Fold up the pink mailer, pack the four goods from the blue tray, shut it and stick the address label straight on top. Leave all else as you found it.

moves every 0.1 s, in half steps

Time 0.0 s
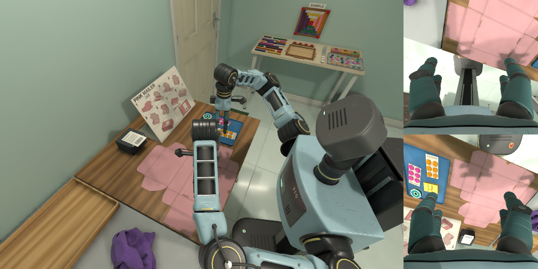C547 R521646411500600500489500401112t519434631i519566631m481566631r481434631e576625451 L502650344500600500511500599112t519566631i519434631m481434631r481566631e512625274

R503498499 L503498497
R503496499 L503496499
R503486497e498488499 L503486499e499488502
R501472496e498472499 L501472498e500474500
R501456496e498456499 L501456496e500458500
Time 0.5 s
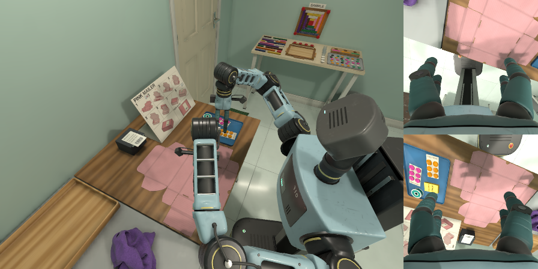C547 R521644411500600500489500401112t519434631i519566631m481566631r481434631e576624451 L502648344500600500511500599112t519566631i519434631m481434631r481566631e512623274

R501442496e496448499 L501444496e502448501
R503436499e494444498 L503436497e501444503
R503436499e496442499 L503436499e501442503
R503436499e498440499 L503436499e501440503
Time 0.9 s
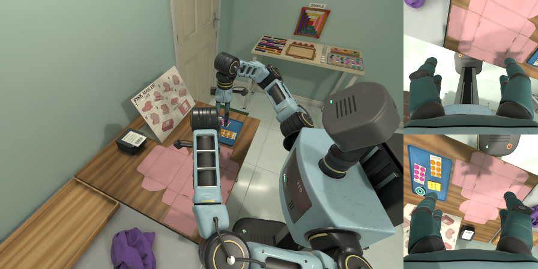C547 R521634411500600500489500401112t519434631i519566631m481566631r481434631e576615450 L502639344500600500511500599112t519566631i519434631m481434631r481566631e512614274

R501440496e498442499 L501440498e500442500
R501442496e498442499 L501442496e500442500
R501442496e498444499 L503444497e500444500
R503444499e498444499 L503444497e500446500
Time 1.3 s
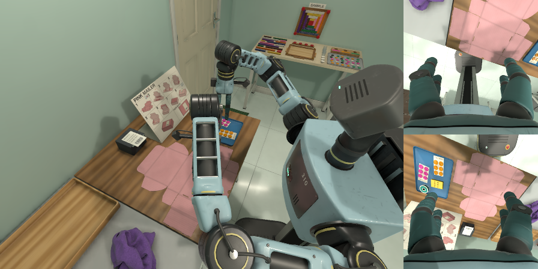C547 R521624411500600500489500401112t519434631i519566631m481566631r481434631e576605450 L502629344500600500511500599112t519566631i519434631m481434631r481566631e512604274

R503444499e500444500 L503446497e500446500
R503442499e500444500 L503444499e499446502
R503442497e498444499 L501444496e500444500
R503442497e498444499 L501442496e499444502
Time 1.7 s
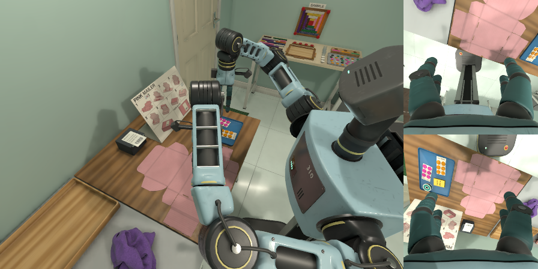C547 R521615411500600500489500401112t519434631i519566631m481566631r481434631e576596450 L502620344500600500511500599112t519566631i519434631m481434631r481566631e512595274

R503442497e498444499 L501442496e500444500
R501446496e500444500 L503446497e500446500
R501456496e502450501 L503456499e498452499
R501470498e502462501 L503470499e498466499
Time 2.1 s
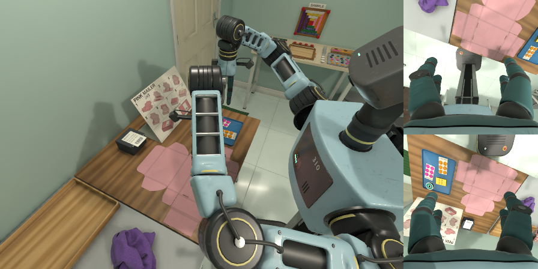C547 R521607411500600500489500401112t519434631i519566631m481566631r481434631e576587450 L502611344500600500511500599112t519566631i519434631m481434631r481566631e512586274

R503484499
hold
hold
hold
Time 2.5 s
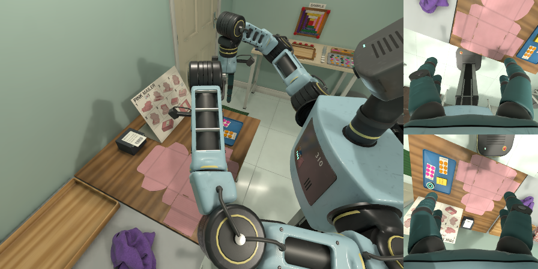C547 R521605411500600500489500401112t519434631i519566631m481566631r481434631e577585451 L502610344500600500511500599112t519566631i519434631m481434631r481566631e512584274

B498500497
B492500485
B483500468
B474501451
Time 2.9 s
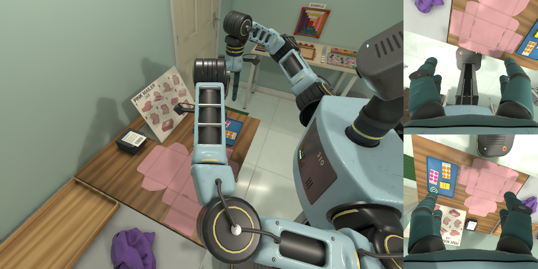C547 R530605415500600500483500401112t519434631i519566631m481566631r481434631e586585451 L506610349501600500517500599112t519566631i519434631m481434631r481566631e513584278

B468502440
B465502434
B465502434
B468502441
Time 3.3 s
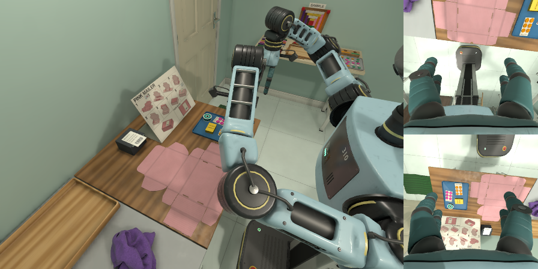C547 R565605424499600500465499406112t519434631i519566631m481566631r481434631e623585449 L529609364500600500535500594112t519566631i519434631m481434631r481566631e520584292

B475501452
B483500468
B492500486
hold
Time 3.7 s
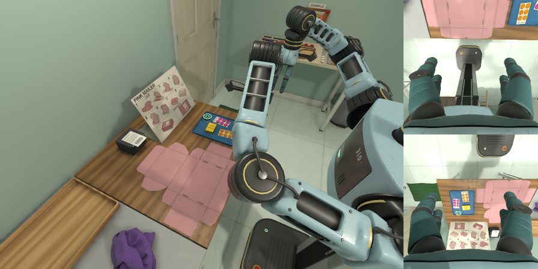C547 R578605426499600500458499409112t519434631i519566631m481566631r481434631e643584446 L538609369500600500542500591112t519566631i519434631m481434631r481566631e525584299

hold
hold
hold
hold
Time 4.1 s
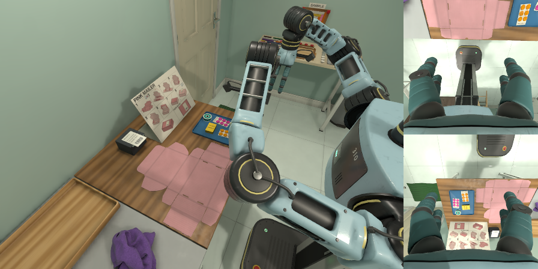C547 R577605426500600500458500409112t519434631i519566631m481566631r481434631e643585446 L537609369500600500542500591112t519566631i519434631m481434631r481566631e525584299

hold
hold
hold
hold
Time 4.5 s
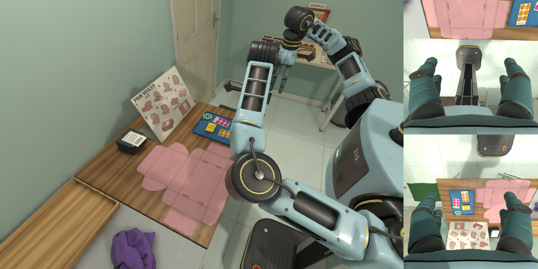C547 R577605426500600500458500409112t519434631i519566631m481566631r481434631e643585446 L537609369500600500542500591112t519566631i519434631m481434631r481566631e525584299

hold
hold
R503502497t500506500i500494500m500494500r500506500 L503502497t500494500i500506500m500506500r500494500
R501504496t500512500i500488500m500488500r500512500 L501504496t500488500i500512500m500512500r500488500e499494496
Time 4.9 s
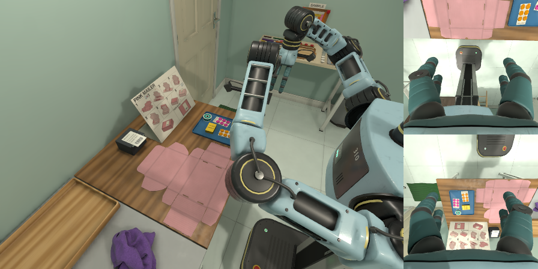C547 R578605426500600500458500409108t519438631i519563631m481563631r481437631e643585446 L537610369500600500542500591109t519562631i519437631m481437631r481563631e525584299

Rt500511500i500489500m500489500r500511500 Lt500488500i500512500m500512500r500488500e500490494
Rt500511500i500489500m500489500r500511500 Lt500489500i500511500m500511500r500489500
Rt500511500i500489500m500489500r500511500 L501500496t500489500i500511500m500511500r500489500
Rt500511500i500489500m500489500r500511500 Lt500489500i500511500m500511500r500489500
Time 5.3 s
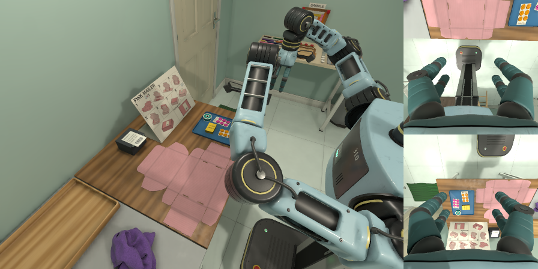C547 R577605426500600500458500409079t519453631i519548632m481548632r481452632e643585446 L537610369500600500542500591079t519547631i519451631m481451631r481549631e525583298

Rt500511500i500490500m500490500r500510500 Lt500489500i500511500m500511500r500489500
Rt500511500i500490500m500490500r500510500 Lt500489500i500511500m500511500r500489500
Rt500511500i500489500m500489500r500511500 Lt500489500i500511500m500511500r500489500
Rt500510499i500489499m500489499r500511499 Lt500490500i500511500m500511500r500489500
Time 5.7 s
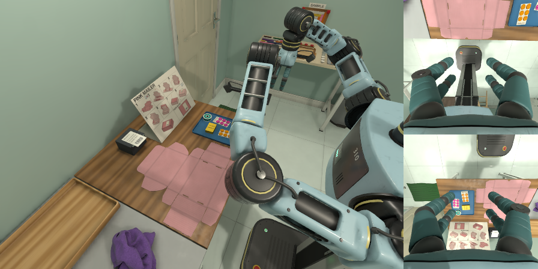C547 R577605426500600500458500409053t519467631i519536632m481536632r481464632e643585446 L537610369500600500542500591053t519533631i519464632m481464632r481536631e525583298

R502498494t500505499i500490499m500490499r500510499 L502498494t500495500i500505500m500505500r500495500
Rt500503500i500495500m500495500r500505500 L503498492t500497500i500505500m500505500r500495500
R502498494t500503500i500497500m500497500r500503500 Lt500497499i500504499m500504499r500496499
Rt500508499i500490498m500490498r500510498 Lt500492498i500511498m500511498r500489498
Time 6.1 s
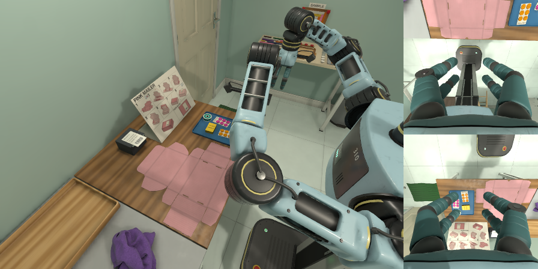C547 R578605425500600500458500409041t519472631i519529631m481529631r481471631e643585446 L537610368500600500542500591041t519528631i519471631m481471631r481530631e524583298

Rt500502499i500495499m500495499r500505499 Lt500498499i500503499m500504499r500497499
Rt500498500i500501500m500501500r500499500 Lt500502500i500499500m500499500r500501500
Rt500496501 Lt500504501i500497501m500497501r500503501
L503500499501500498500
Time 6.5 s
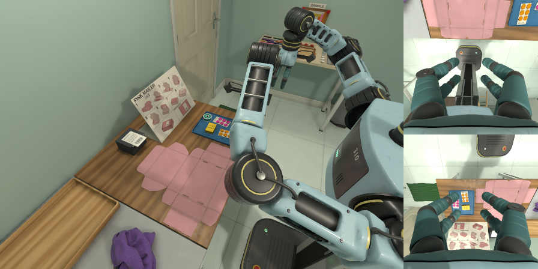C547 R578605425500600500458500409039t519472631i519527631m481527631r481473631e643585446 L537610368500600500542500591040t519528631i519472631m481472631r481528631e524583298

L510504501504504493500
R501498496 L524508510508508484500e498506499
L544512521516514470500e495512496
L566512530524520453500e492516491
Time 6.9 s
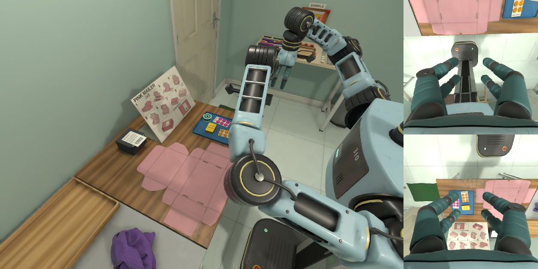C547 R578605425500600500458500409040t519472631i519528631m481528631r481472631e643585446 L542612371511599505546491588041t519528631i519472631m481472631r481528631e524584298

L585506541534522435500e489522484
L601492550545520422500e486528479
L607468559554514408500e484534472
L599436569564502397500e484534467
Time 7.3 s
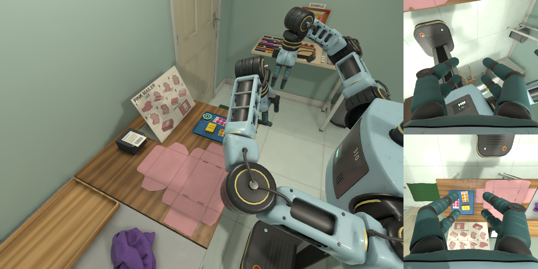C547 R578605425500600500458500409040t519472631i519528631m481528631r481472631e643585446 L559610380552582524543451575040t519528631i519472631m481472631r481528631e522587295

L575406578569486388500e483540463
L530380588571464382500e483544461
L470372596566440383500e484550459
L398386599555414385500e483556454
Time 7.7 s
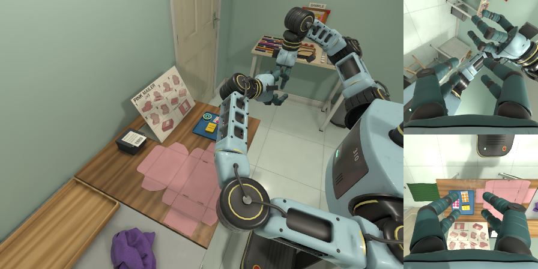C547 R578605425500600500458500409040t519472631i519528631m481528631r481472631e643585446 L565590396578522558486415551041t519528631i519472631m481472631r481528631e520593290

L327426595537394390500e487558451
L271490580511378396500e490558448
L240572555483372406500e493556451
L233652519454372415500e496554454
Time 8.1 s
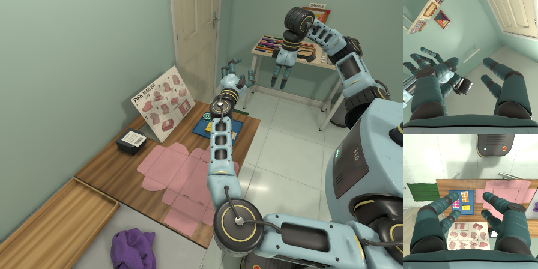C547 R578605425500600500458500409040t519472631i519528631m481528631r481472631e643585446 L528587410526485595421441513040t519528631i519472631m481472631r481528631e518601282

L232712476433378417500e501560460
L206744428426378404500e506570468
L195766371428378388500e513584481
L221784323433382377500e520594490
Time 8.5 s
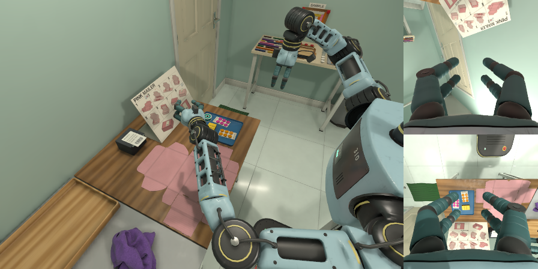C547 R578605425500600500458500409040t519472631i519528631m481528631r481472631e643585446 L478626399463527589407487465041t519528631i519472631m481472631r481528631e519611276

L295792293441396373500e523592493
L382782290448414377500e527584494
L457748307457432389500e525568494
L505700339466448405500e524554497
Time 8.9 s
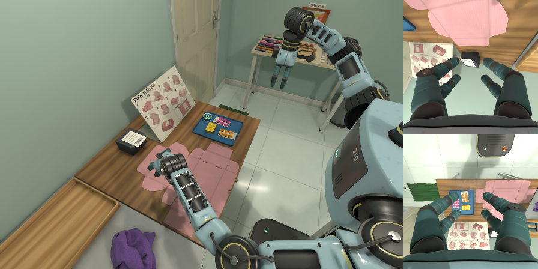C547 R577605425500600500458500409040t519472631i519528631m481528631r481472631e643585446 L457672366464575555439526425041t519528631i519472631m481472631r481528631e523625274

L526648376476464425500e520540498
L530596417485476449500
L520554452491486470500
hold
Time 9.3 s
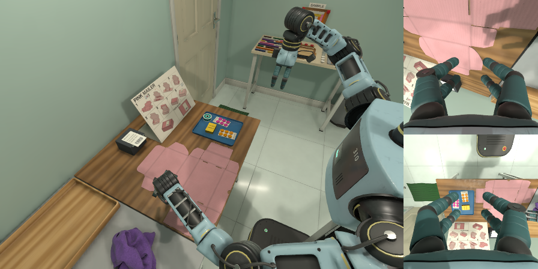C547 R577605425500600500458500409040t519472631i519528631m481528631r481472631e643585446 L462688352481587545458534416041t519528631i519472631m481472631r481528631e525631272

L505506491497498495500
hold
hold
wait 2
R499502491496496501500
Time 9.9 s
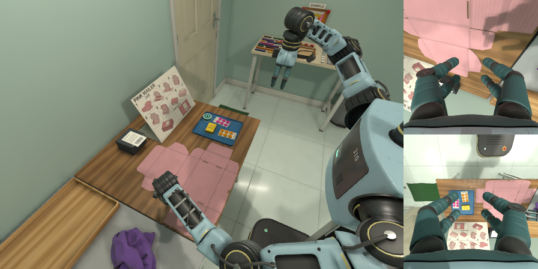C547 R577605425500600500458500409040t519472631i519528631m481528631r481472631e643585446 L462688352482588544459534415041t519528631i519472631m481472631r481528631e525631273

R490508480485490499500
R477516463471482499500
R463524441453474501500
R448526422435468504500
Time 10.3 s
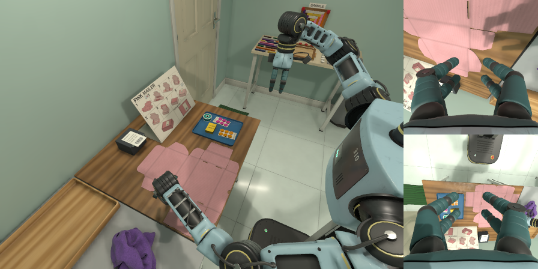C547 R573608419501598482468484407040t519472631i519528631m481528631r481472631e641585446 L462688352482588544459534415041t519528631i519472631m481472631r481528631e525631273

R435524403417466510500
R418514391399470517500
R398502388384480527500
R375488400370498535500
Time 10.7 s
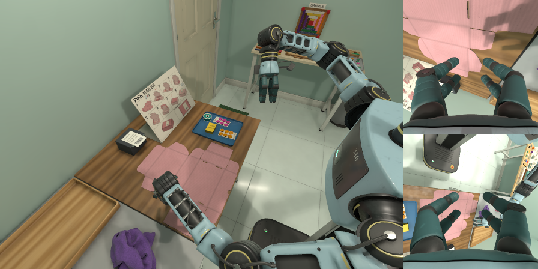C547 R559610400501574433486433427041t519472631i519528631m481528631r481471631e633589447 L462688352482588544459534415041t519528631i519472631m481472631r481528631e525631273

R344480429364522541500
R314486476364552541500
R281512537373586540500e449600489
R260562602391618531500e451608482
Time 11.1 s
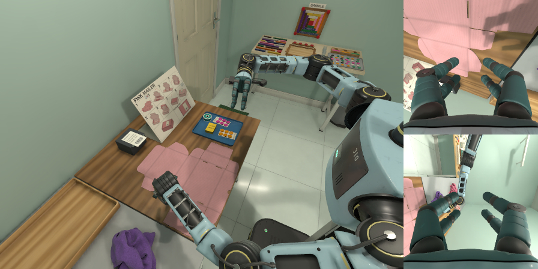C547 R528607396468506405496400495041t519472631i519528631m481528631r481471631e624602446 L462688352482588544459534415041t519528631i519472631m481472631r481528631e525631273

R258626652419644515500e454614472
R280680669455654496500e455612464
R317704646492644474500e455600458
R358702596521620456500e451584452
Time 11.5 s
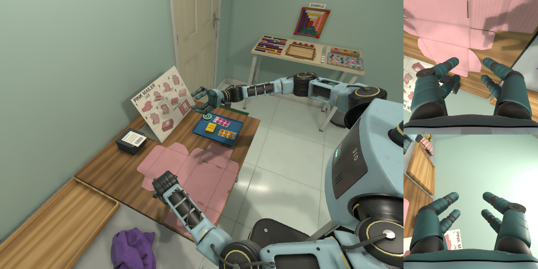C547 R490632422410487457504402520041t519472631i519528631m481528631r481471631e615619441 L462688352482588544459534415041t519528631i519472631m481472631r481528631e525631273

R396694539540590437500e446570448
R434690491551558422500e442562445
R470684458557528411500e443554443
R506668451562500409500e452542448
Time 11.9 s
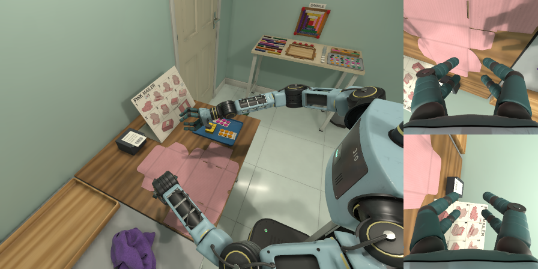C547 R478664423406533491468406496041t519472631i519529631m481529631r481471631e606629433 L462689352482588544459534415041t519528631i519472631m481472631r481528631e525631273

R531636470566478416500e461528458
R547598497566462429500e471512473
R554568522561452442500e480500485
R553546530556448453500e484494492
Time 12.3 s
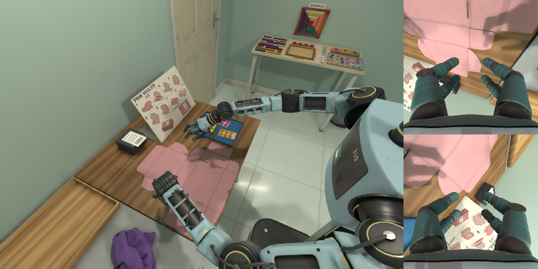C547 R486682422428569493440433456041t519472631i519529631m481529631r481471631e602632428 L462688352482588544459534415041t519528631i519472631m481472631r481528631e525631273

R553534532547446459500e485492495
R550526527539448465500e487492496
R546518520529450470500e487494496
R539512515521454475500e489492494
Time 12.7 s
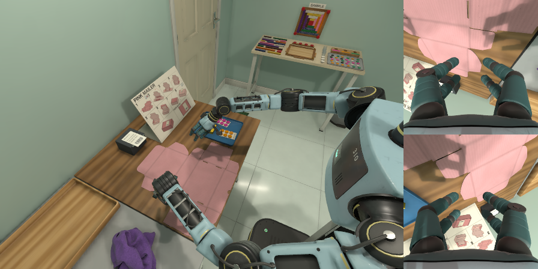C547 R494687427445583491447457427041t519472631i519529631m481529631r481471631e601631428 L462689352482588544459534415041t519528631i519472631m481472631r481528631e525631273

R533508509515462482500e489494494
R525504506511470487500e491496495
R518502502507478492500
R512500502
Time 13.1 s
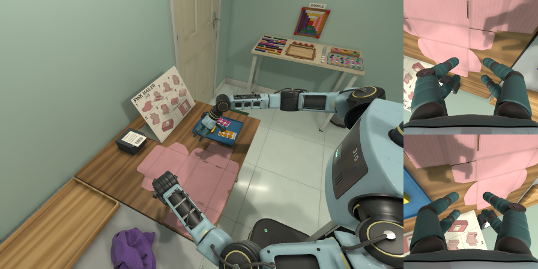C547 R498688428453587487458465416041t519472631i519529631m481529631r481471631e600631428 L462689352482588544459534415041t519528631i519472631m481472631r481528631e525631273

R506498500
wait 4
R503498499
R504498501
hold
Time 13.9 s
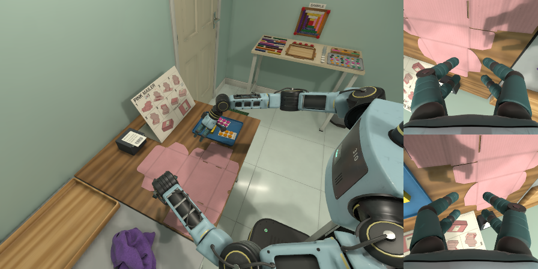C547 R498688428454588487459465416041t519472631i519529631m481529631r481471631e600631428 L462688352482588544459534415041t519528631i519472631m481472631r481528631e525631273

hold
hold
hold
R497538497 L496538494501498503500
R493576496501498498500 L491576489503498505500
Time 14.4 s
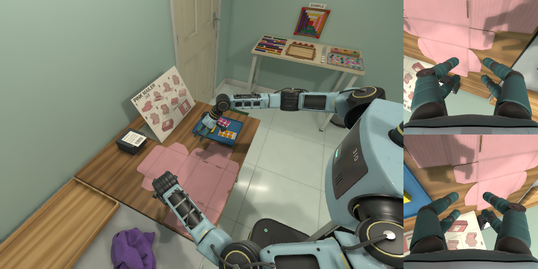C547 R498689428453588487459465416041t519472631i519529631m481529631r481471631e600631427 L462689352481588544459534415041t519528631i519472631m481472631r481528631e525631273

R491602495 L488602485504498508500
R494604494 L490602486504498508500
R502588494 L498586487
R509568492 L508566490501498504500
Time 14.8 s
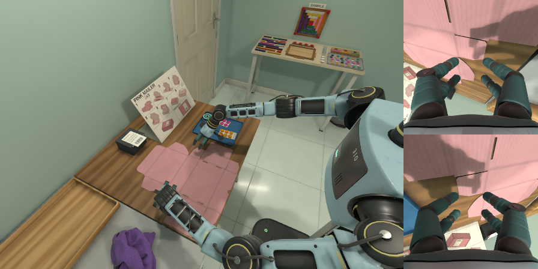C547 R497706427455588486460465415041t519472631i519529631m481529631r481471631e594635419 L459706350478586546459535416041t519528631i519472631m481472631r481528631e529636278

R517540487 L520540492
R525520481 L530518493
R535506476501500496500 L540506486499500497500
R543500472498498493500 L547500480497502491500
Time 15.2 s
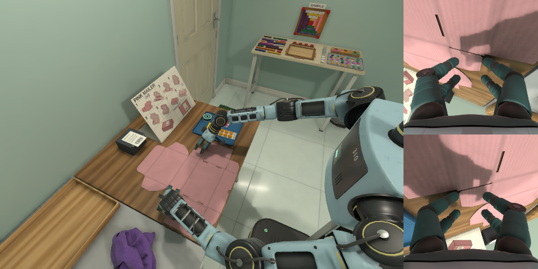C547 R500711425455588487459466415040t519472631i519529631m481529631r481471631e596638419 L463711348477586545459534415041t519528631i519472631m481472631r481528631e530639275

R555500468494494487500 L556502472492506485500
R565502463491492482500 L564502466492508480500
R575502459490492480500 L574502461489510477500
R580502457488492479500 L580502457489510475500
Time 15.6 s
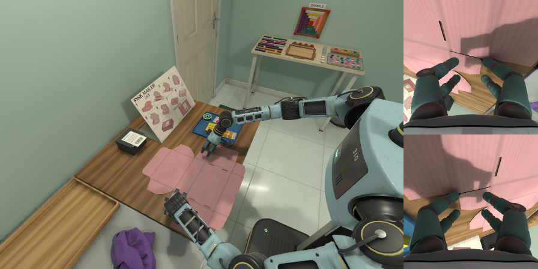C547 R509712419463591482459467415040t518472631i519529631m481529631r481471631e604639423 L473712344487590542459534415040t518528631i519472631m481472631r481528631e531640267

R580502455488492479500e536498525 L580502457489510475500e501496458
R577502458488492479500 L576502460489510475500
R569502464490492480500 L568502466490510478500
R558502471491492482500 L558502471492508480500
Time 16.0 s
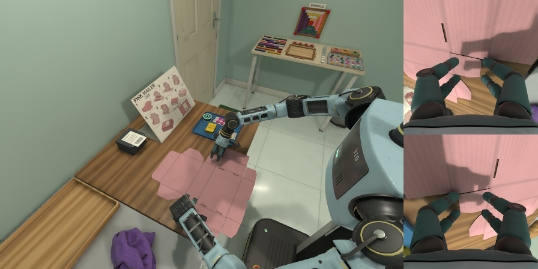C547 R522712413474593476459467415040t518472631i519529631m481529631r481471631e610639428 L485712337501593537459534415040t519528631i519472631m481472631r481528631e532639260

R539500479 L540502482
hold
hold
hold
